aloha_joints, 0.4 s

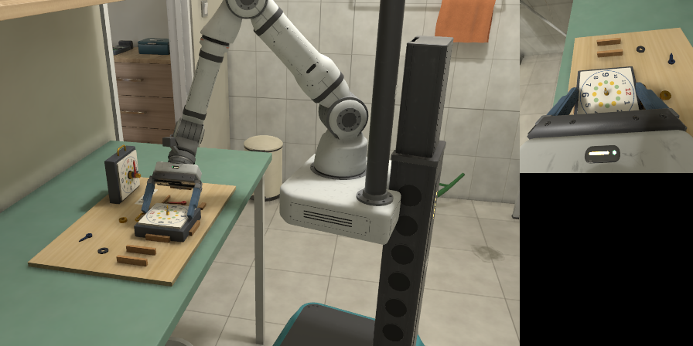R joints -33 35 126 94 46 25, 372 394 58, -16 75 -65, 98 21 0, 107. Torso joints 486. Camera -309 1289 626, 40 -83 -39, -90 -43 -1
[-0.578, 0.613, 2.202, 1.642, 0.797, 0.428, 0.98, 0.486]

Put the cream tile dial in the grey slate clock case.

[-0.578, 0.595, 2.203, 1.625, 0.796, 0.452, 1.00, 0.486]
